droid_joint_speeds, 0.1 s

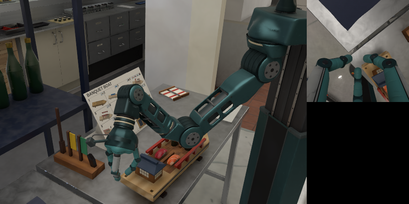R joints -2 44 94 35 -106 141, 590 77 224, 8 1 -100, -51 -86 -5, 30, tips 0 -23 152, 20 12 153, -20 11 153. Torso joints 663. Base. Camera 729 761 831, -30 -84 -46, -95 32 2

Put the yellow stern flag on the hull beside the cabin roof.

[0.02, -0.05, 0.21, 0.04, -0.11, 0.07, 0.80, 0.000, 0.000, 0.000, 0.000, 0.000, 0.000, 0.000, 0.000, 0.000, 0.000, 0.153, -0.003, -0.48]
